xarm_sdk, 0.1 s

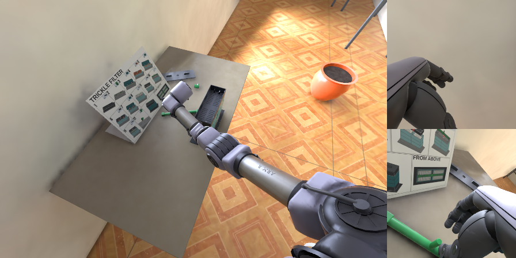R 690 -440 862, 0 0 -100, 77 -64 0, 26, tips 15 26 124, 22 67 126, 5 67 125, -11 40 66, -27 38 59. L 502 408 1070, 29 21 -93, -91 -25 -34, 96, tips 15 12 123, 26 -105 124, 5 -106 125, -16 -106 122, -40 -102 103. Base. Head -46 57. Camera 209 -50 1577, 38 -39 -84, -72 -70 0
right.set_servo_cartesian([689.6, -440.3, 862.2, -179.8, 0.1, 50.4])
right.set_gripper_position(228)
right.move_thumb(15.3, 26.4, 124.2)
right.move_index(22.3, 67.2, 125.5)
right.move_middle(5.0, 67.1, 124.9)
right.move_ring(-11.3, 39.7, 66.1)
right.move_little(-27.1, 38.0, 59.3)
left.set_servo_cartesian([502.0, 408.4, 1070.3, -160.0, 6.8, -72.0])
left.set_gripper_position(850)
left.move_thumb(15.0, 12.0, 123.1)
left.move_index(25.9, -105.4, 124.4)
left.move_middle(5.0, -106.2, 125.3)
left.move_ring(-16.1, -106.3, 121.7)
left.move_little(-39.7, -102.0, 103.2)
base.move(0.0, 0.0, 0.0)
head.move(-45.9, 57.3)

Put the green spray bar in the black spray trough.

right.set_servo_cartesian([689.6, -440.3, 854.2, -179.8, 0.1, 50.4])
right.set_gripper_position(212)
right.move_thumb(15.5, 26.8, 125.0)
right.move_index(22.3, 65.2, 125.5)
right.move_middle(5.0, 66.1, 124.9)
right.move_ring(-11.4, 39.6, 66.1)
right.move_little(-27.4, 38.0, 58.8)
left.set_servo_cartesian([501.8, 408.7, 1070.1, -160.1, 6.8, -72.0])
base.move(-0.2, 0.2, 0.0)
